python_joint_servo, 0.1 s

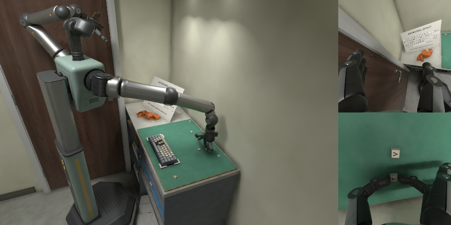R joints 80 44 -120 33 -60 27 28, 579 -579 21, 1 3 -100, 49 87 4, 16, tips 0 -18 128, 23 99 132, 0 16 131, -23 103 129. L joints 31 143 50 131 -74 45 -128, 328 244 675, 75 16 -64, -17 -89 -42, 126, tips 0 76 145, 23 -74 147, 0 -74 147, -23 -74 147. Torso joints 844. Base. Camera -322 -1169 871, 59 64 -48, 74 -67 2
right.servo_j([1.390, 0.769, -2.095, 0.584, -1.046, 0.477, 0.484])
right.gripper.move(0.016)
right.move_thumb(0.000, -0.018, 0.128)
right.move_index(0.023, 0.099, 0.132)
right.move_middle(0.000, 0.016, 0.131)
right.move_ring(-0.023, 0.103, 0.129)
left.servo_j([0.547, 2.497, 0.868, 2.292, -1.300, 0.787, -2.240])
left.gripper.move(0.126)
left.move_thumb(0.000, 0.076, 0.145)
left.move_index(0.023, -0.074, 0.147)
left.move_middle(0.000, -0.074, 0.147)
left.move_ring(-0.023, -0.074, 0.147)
torso.move(0.844)
base.move(0.000, 0.000, 0.000)

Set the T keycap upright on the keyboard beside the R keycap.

right.servo_j([1.379, 0.754, -2.102, 0.557, -1.038, 0.492, 0.482])
right.gripper.move(0.015)
right.move_thumb(0.000, -0.018, 0.129)
right.move_index(0.023, 0.103, 0.129)
